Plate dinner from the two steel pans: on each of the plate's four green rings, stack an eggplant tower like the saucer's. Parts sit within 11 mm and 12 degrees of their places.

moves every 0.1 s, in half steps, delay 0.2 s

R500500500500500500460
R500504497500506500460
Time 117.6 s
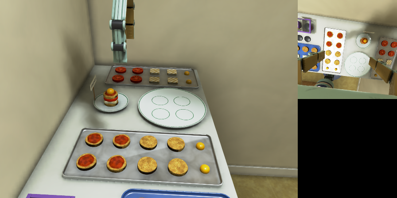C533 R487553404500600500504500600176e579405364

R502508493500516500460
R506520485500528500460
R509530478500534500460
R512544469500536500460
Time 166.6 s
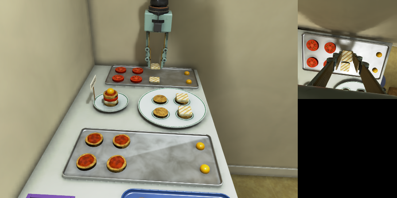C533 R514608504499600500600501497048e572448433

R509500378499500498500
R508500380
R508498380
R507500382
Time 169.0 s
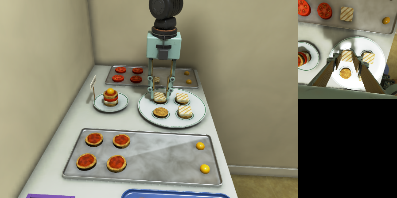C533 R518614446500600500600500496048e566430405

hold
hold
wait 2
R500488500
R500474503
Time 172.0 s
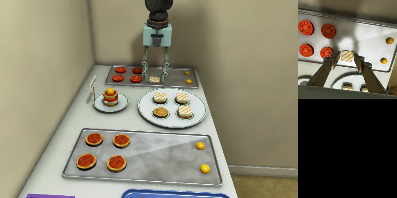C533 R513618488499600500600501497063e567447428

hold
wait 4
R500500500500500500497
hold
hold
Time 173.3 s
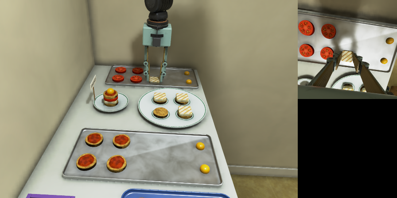C533 R513618488500600500600500497048e567447428

R504444465
R505460429
R506482398
R507498382
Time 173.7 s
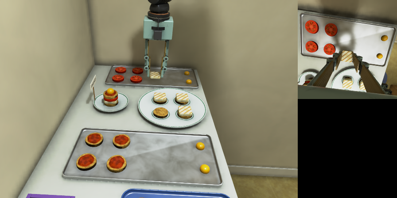C533 R513609484499600501600501497048e570441424

R510500380
R510500380
R509502381
R508500380
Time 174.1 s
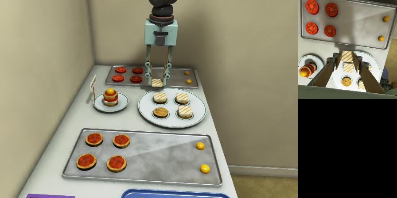C533 R515608460499600502600501497048e570431411

R507500382
R509500391
R507502405
R506502431
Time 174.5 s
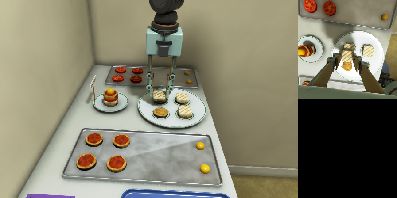C533 R517608436499600502600501497048e568424398

R503502458
R501500482
hold
hold
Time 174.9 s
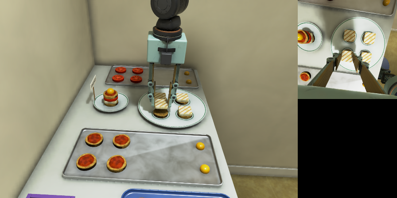C533 R518608423499600502600501497048e567421389

hold
R500514500
R500528500
R500534500
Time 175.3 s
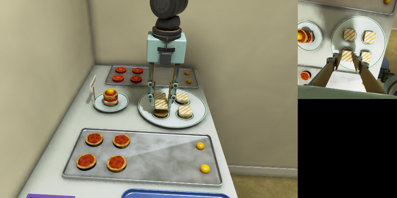C533 R517608423500600500600500497048e567421390

R500526500500502500500
R502514499
R500508500500500500515
hold
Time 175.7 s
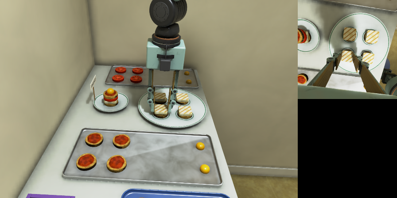C533 R518614423500600500600500496048e564425392

hold
hold
hold
hold
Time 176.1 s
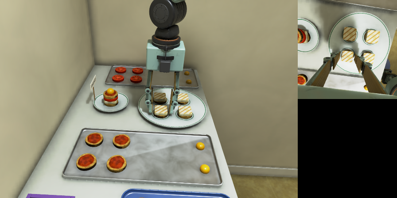C533 R518615423500600500600500496063e563425392

R500488500
R500474503500500500504
R492458516
R480454537
R465472566
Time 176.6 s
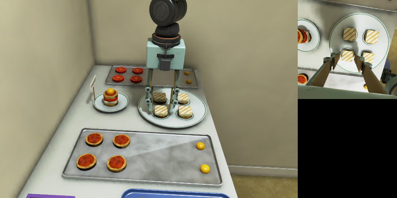C533 R518612423500600500600500496064e564424392

R451492591
R443508605
R442510606
R442508606
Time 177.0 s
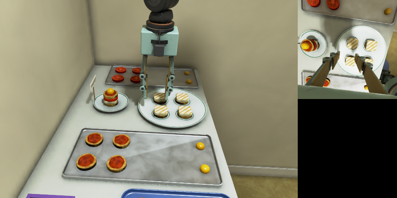C533 R511606435500600500600500496067e566425395

R442510606504498502500
R443510607
R443510607
R443508607
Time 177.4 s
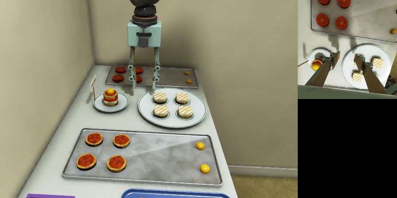C533 R500607456501600498600499497067e561436407

R442508606
R442510606
R441510609505498504500
R440510607
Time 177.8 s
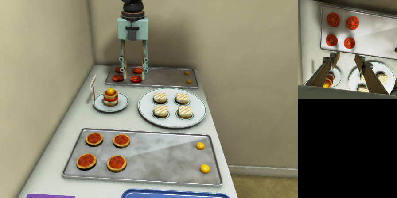C533 R488608478501600498600499497067e556449419

R442510603
R449514595
R456516582
R467516557
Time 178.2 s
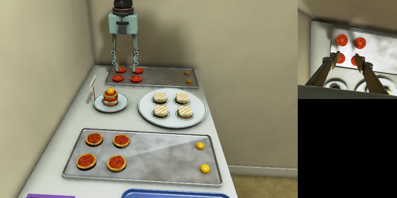C533 R478609497501600499600499498067e550467430

R479518533
R491512514
R496506505502498503500
hold
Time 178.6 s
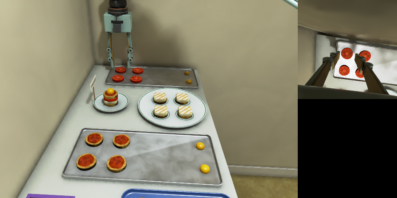C533 R470612512501600499600499498067e547482437

hold
R500512500
R501524502
R501528502
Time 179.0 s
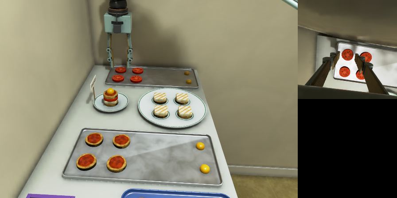C533 R469613513500600500600500499067e547482437

R500522500
hold
hold
hold
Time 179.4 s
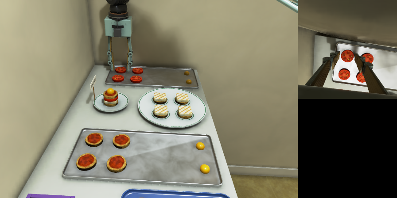C533 R470618513500600500600500499067e547484438

R500500500500500500491
hold
hold
hold
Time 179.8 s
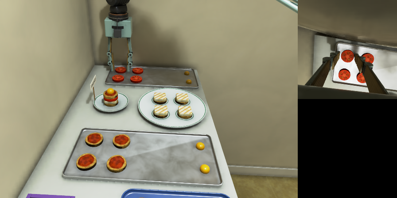C533 R470618513500600500600500499067e546484438

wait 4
R500500500500500500497
hold
hold
hold
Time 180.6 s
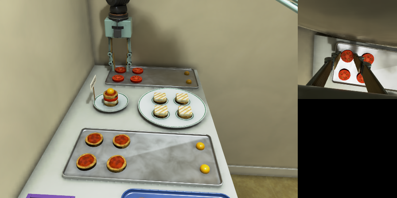C533 R470618513500600500600500499057e546484438

hold
R500488500
R502472499
R509450488
R521440474
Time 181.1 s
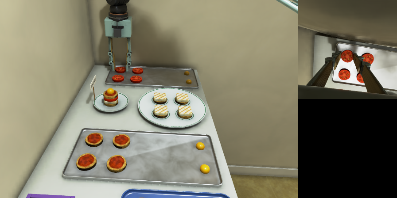C533 R470617513500600500600500499055e547484438

R544454445
R563480421
R574496408
R574496405
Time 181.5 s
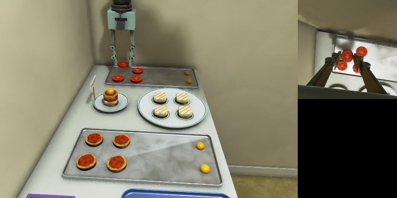C533 R476608505499600501600501499055e551471433

R576494404498500497500
R576496404
R575496407
R575496407
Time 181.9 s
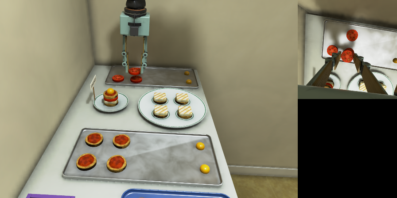C533 R491607486498600502600502499055e558450423

R575496407
R574498405
R574498405
R572498406
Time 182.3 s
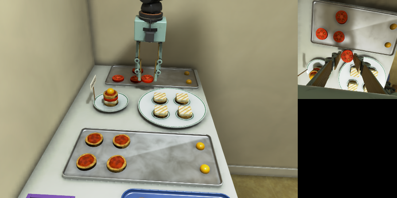C533 R506606466498600502600502499055e566435413

R575496407
R575498407
R575498407
R574498408
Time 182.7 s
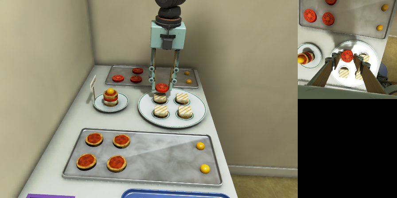C533 R519606449498600502600502499055e572425403

R567498415
R558498424
R542500446
R528498467
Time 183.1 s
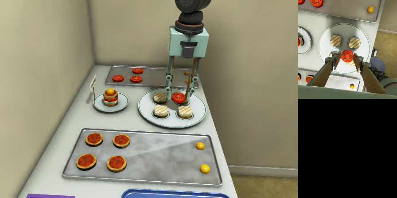C533 R536605429498600502600502499055e578416394

R512500486
hold
hold
hold
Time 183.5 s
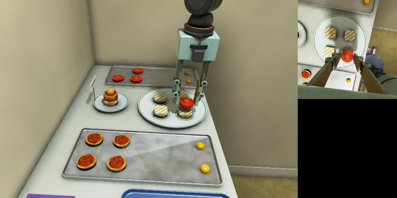C533 R541605422499600501600501499055e580413391

R498514501499500498500
R497528500
R497534500
R500524500
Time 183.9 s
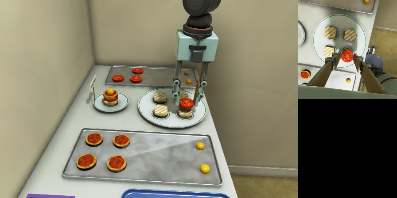C533 R541607422500600500600500499055e580414391

R500514500
R500508500501500502517
hold
R500500500500500500500
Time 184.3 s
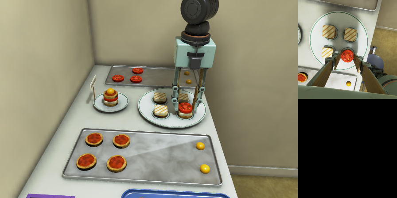C533 R540612422500600500600500499055e576418394

R500500500
hold
hold
hold
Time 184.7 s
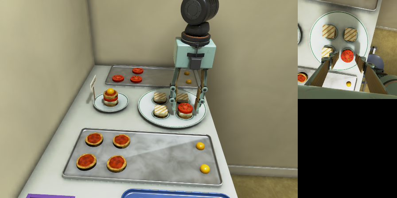C533 R540612422500600500600500499072e575418394

hold
R500488500
R498476504
R492460516
R481456534
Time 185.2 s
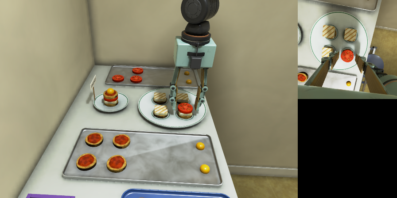C533 R540610423500600500600500499072e576417394

R463472565
R450496590
R442514606
R442512606
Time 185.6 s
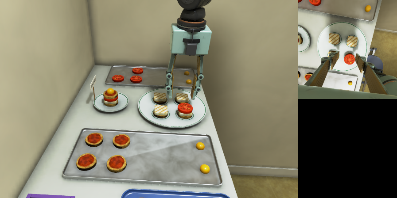C533 R535603432500600500600500499072e580415393

R442510606
R440514607
R442514606
R442512606
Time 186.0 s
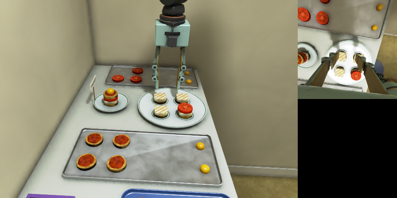C533 R523605453501600498600499499072e575424405

R440512607
R442512606
R442514606
R442514606
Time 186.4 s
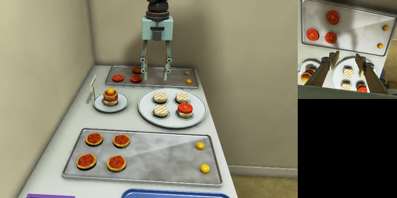C533 R512607475501600498600498499072e569436417

R440514607
R443514605
R448514594
R455516581
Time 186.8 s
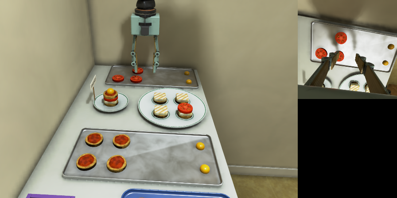C533 R500609496502600498600498499072e563451428

R469518555
R479518533
R491512514
hold
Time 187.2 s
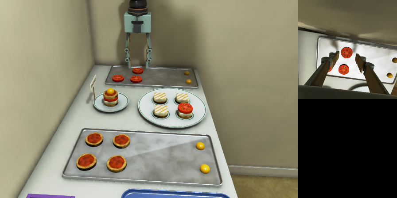C533 R492612511501600498600499499072e559465437

hold
hold
R500514500
R501524502
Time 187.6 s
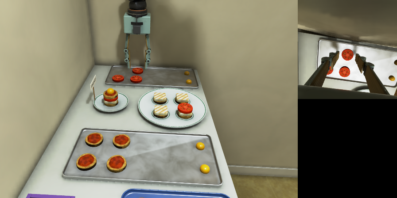C533 R492613512500600500600500499072e559466438

R501528502
R500520500
R500510500
hold
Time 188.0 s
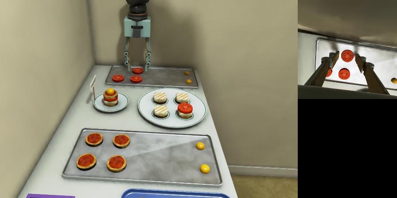C533 R492617512500600500600500499072e558468438

hold
R500500500501500502487
hold
R500500500500500500500
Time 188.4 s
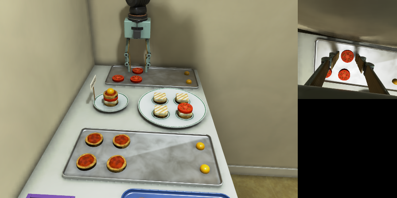C533 R492618512500600500600500499072e558469439

hold
hold
hold
hold
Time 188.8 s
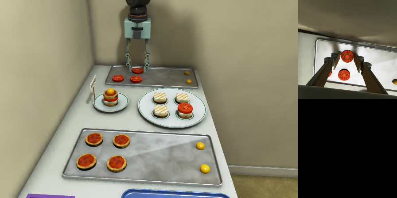C533 R492618512500600500600500499059e558469439

R500500500500500500497
hold
hold
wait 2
R500484500
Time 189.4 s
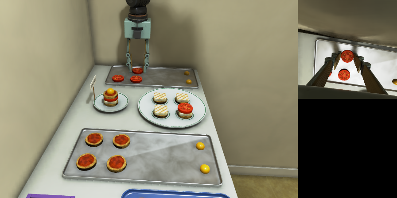C533 R492618512500600500600500499057e558469439

R500466497
R514448482
R530444460
R550460433
R563480413
